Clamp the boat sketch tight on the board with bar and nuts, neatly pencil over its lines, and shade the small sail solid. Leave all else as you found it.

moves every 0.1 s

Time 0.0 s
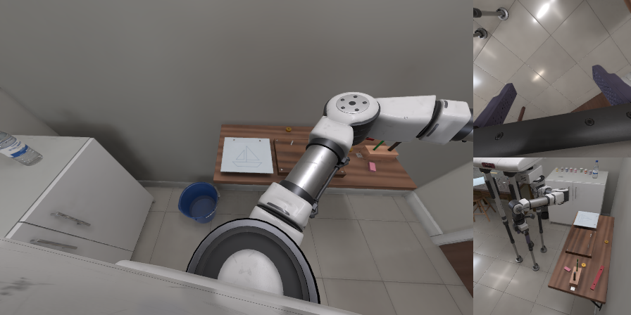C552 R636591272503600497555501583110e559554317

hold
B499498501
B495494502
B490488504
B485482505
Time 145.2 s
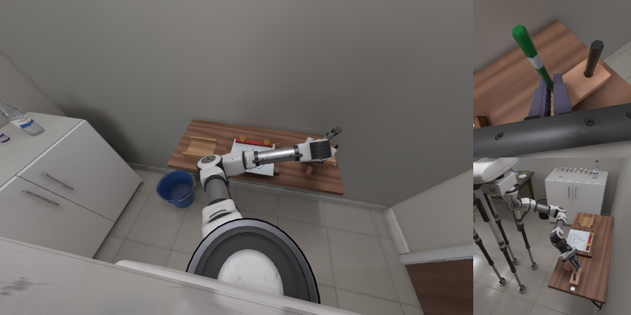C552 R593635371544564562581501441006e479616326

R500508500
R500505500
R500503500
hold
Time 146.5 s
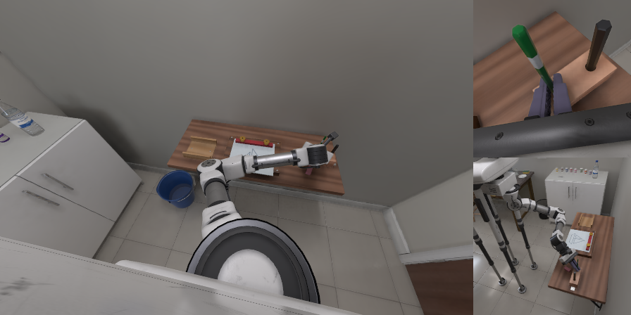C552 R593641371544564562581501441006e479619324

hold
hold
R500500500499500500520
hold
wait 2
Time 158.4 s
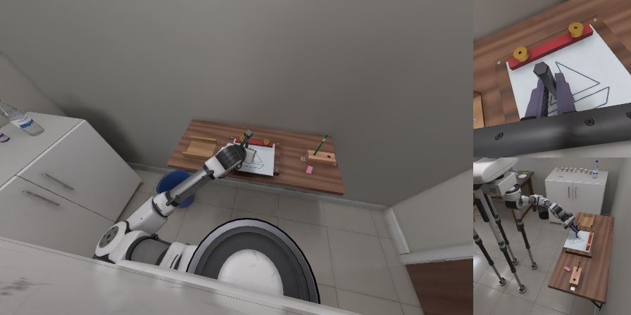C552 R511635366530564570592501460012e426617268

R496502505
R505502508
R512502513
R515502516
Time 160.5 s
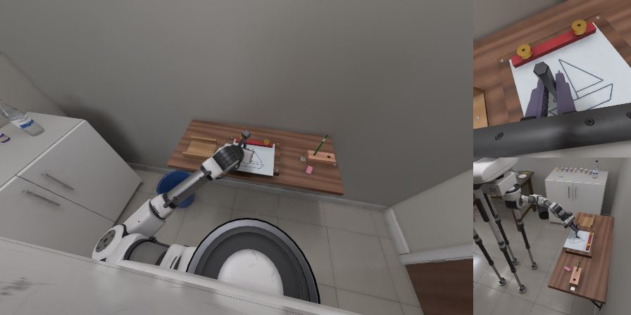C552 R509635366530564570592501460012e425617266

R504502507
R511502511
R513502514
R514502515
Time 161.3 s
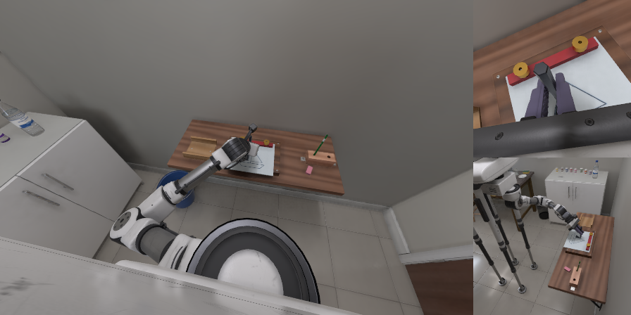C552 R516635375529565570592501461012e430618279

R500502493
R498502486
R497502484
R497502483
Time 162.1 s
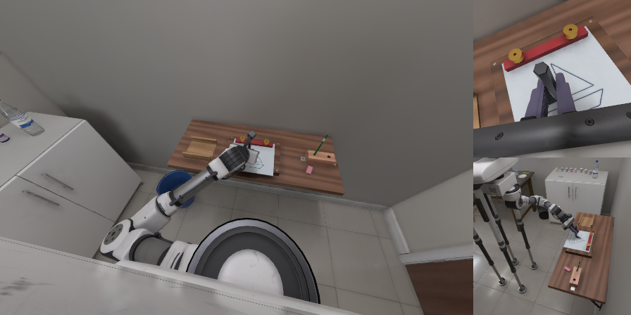C552 R514635365530564571592501461012e427619270

R493502500
R487502503
R483502504
R484502503
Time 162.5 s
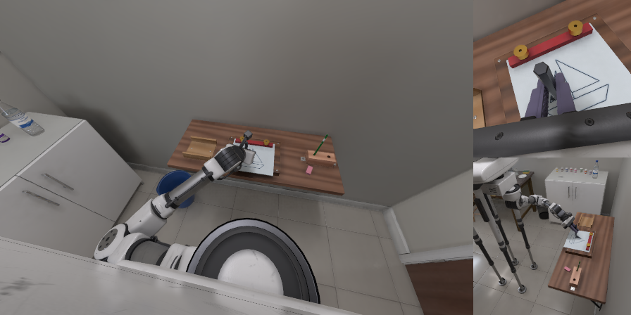C552 R511635365530564570592501460012e426617266

R488502503
R497502504
R503502506
R509502510
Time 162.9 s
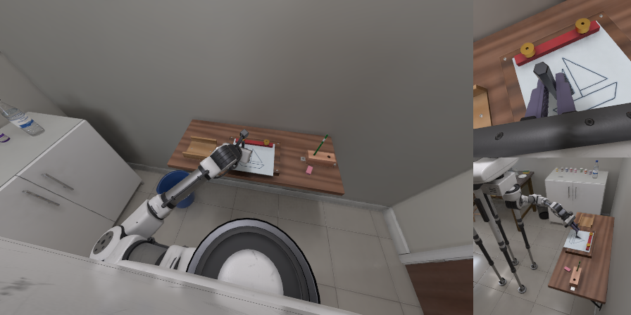C552 R508635367530565570592501461012e425616266

R512502513e506500521
R514502515e506500522
R514502514
R513502514
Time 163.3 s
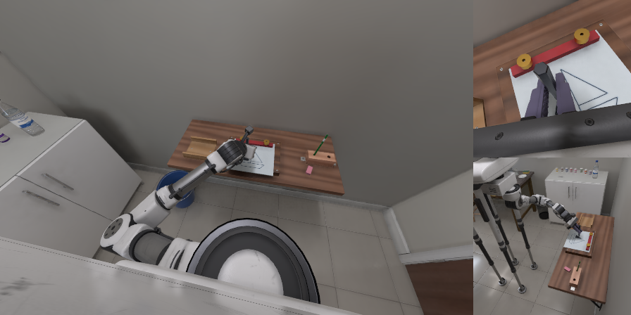C552 R513635372530565570592501461012e428616274

R513502514
R511502513
R508502509
R503502502
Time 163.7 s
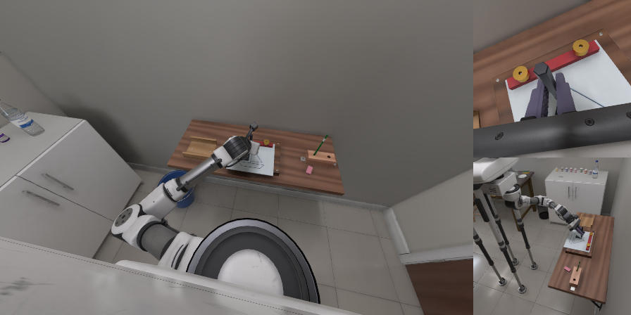C552 R516635377529565570592501461012e430617281

R500502496
R499502491
R498502488
R498502487
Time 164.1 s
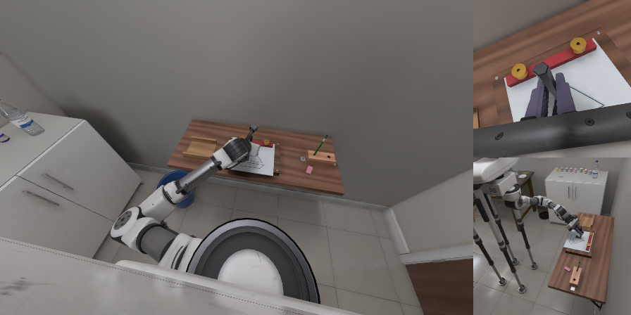C552 R516635374530564571592501461012e430618278

R498502487
R498502487
R498502487
R498502488
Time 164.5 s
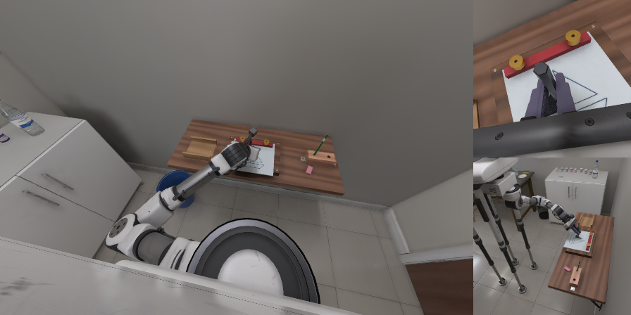C552 R515635369530564571592501461012e429619274

R498502488
R498502490e496498492
R499501493e497497495
R499499497e498497499
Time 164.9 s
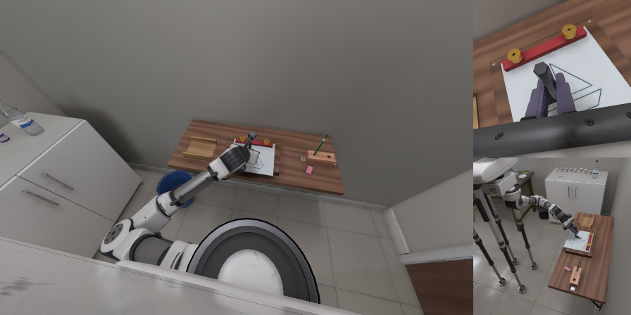C552 R515635365530564571592501461012e427618270

R501496501e499497504
R503492508
R506490517
R510491531
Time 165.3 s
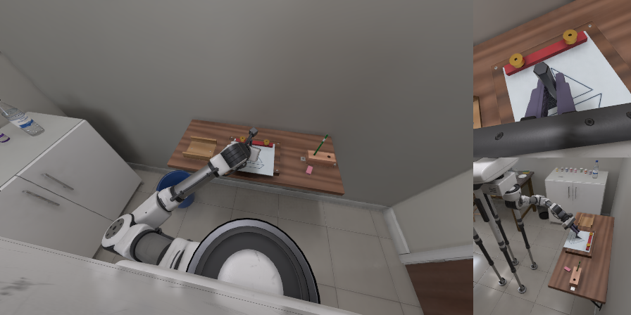C552 R516632368530565570592501461012e428617275

R514495540
R514498538e514494536
R510499529e510494525
R505499515
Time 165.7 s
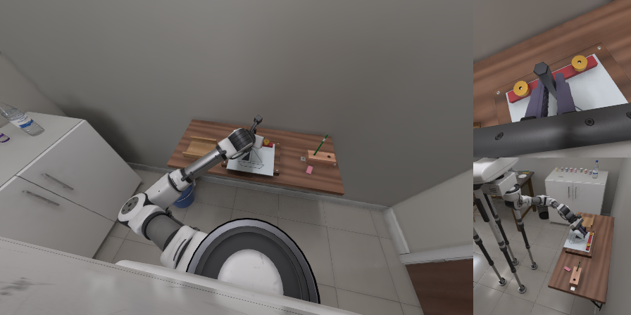C552 R521631382530565570592501461012e433614289

hold
R500500500
R500500500
R501500500
R507500498
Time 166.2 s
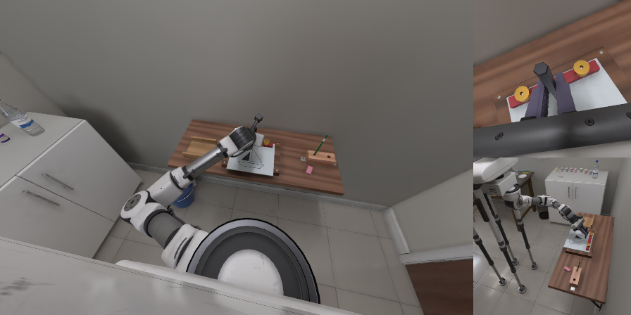C552 R521631384530565570592501461012e434614290

R515500496
R529499492
R540499489e520505525
R548498486e526504531
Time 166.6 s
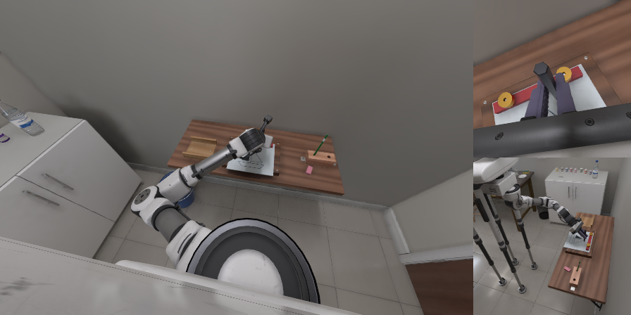C552 R532631381530565570592501461012e439616296

R550499485500499500500e530505532
R551498484e535505532
R551499484e537504531
R550498483e539503530
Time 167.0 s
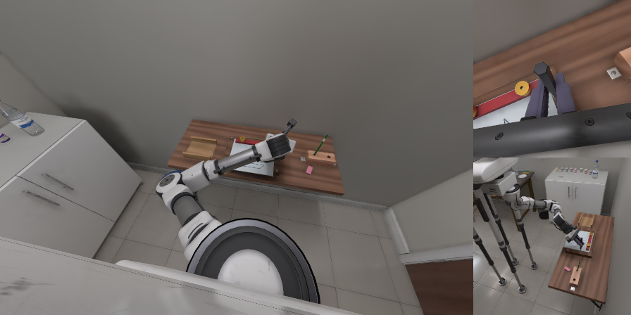C552 R552630375529565571592501461012e452618309

R549499481e542501529
R549498479500499500500e543503526
R548498478e546501524
R547499478500499500500e547500521
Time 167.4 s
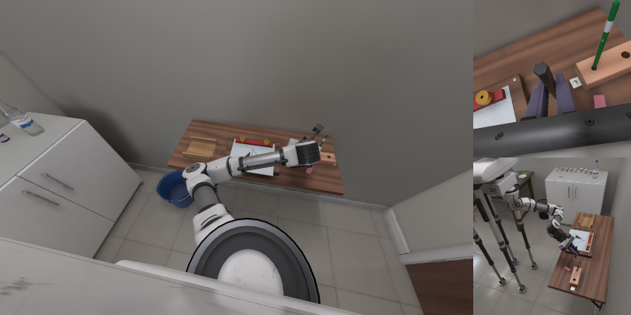C552 R572629367528565571593501462012e470619320

R546499480501499500500e548499519
R546498487e548497516
R545498495500498500500e547495514
R543498505500498499500e545492511
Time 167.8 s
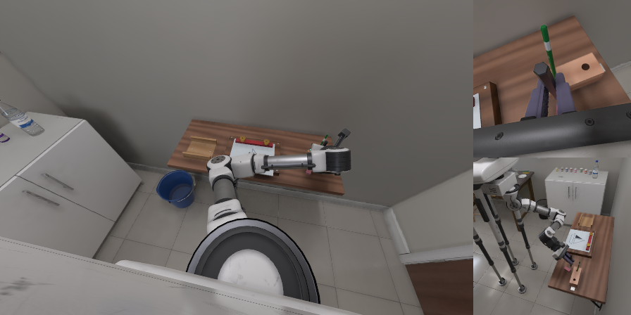C552 R591628362527564572593501464012e489617327

R541499512500497499500e542491509
R535500515
R528502514500498500500
R518507511
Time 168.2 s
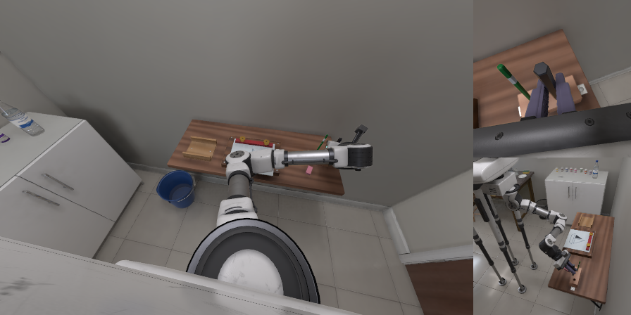C552 R606629367524564572595500468012e504614330

R511510506
R504513503
R501513501
R500513500
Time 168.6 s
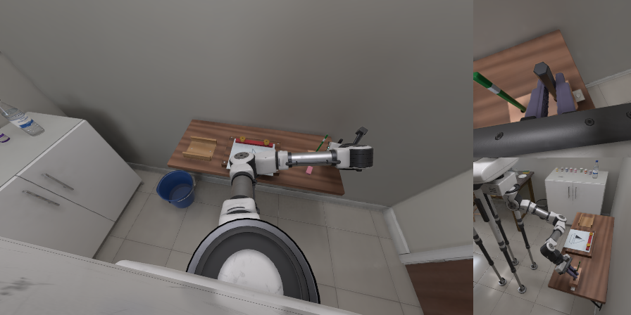C552 R609633369524564573595500468012e506616329

R500512499
R499509500
R499505500
R500503500
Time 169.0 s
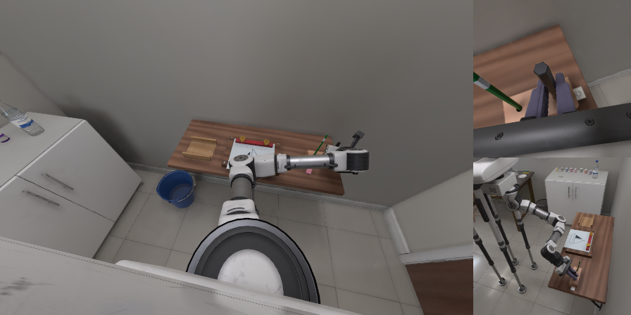C552 R608637369524564573595500468012e506618328

Re501496502
hold
hold
R500502500
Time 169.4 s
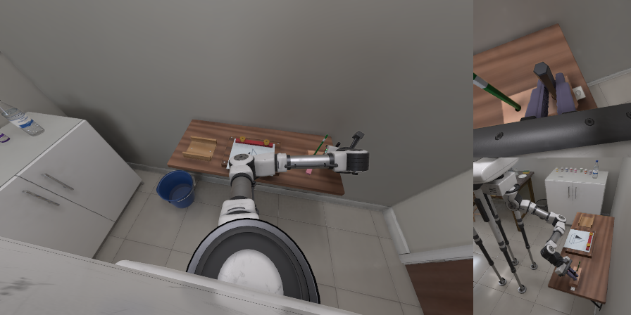C552 R609638369524564573595500468012e506617329

R500504500
R500507500
R500508500
R499507500
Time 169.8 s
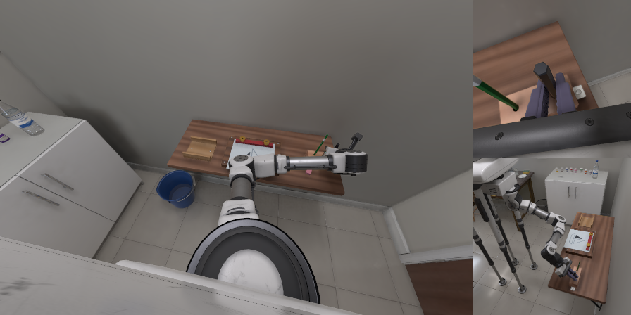C552 R609640369524564573595500468012e506618328

R499505500
R500502500
hold
hold
R500500500500500500514
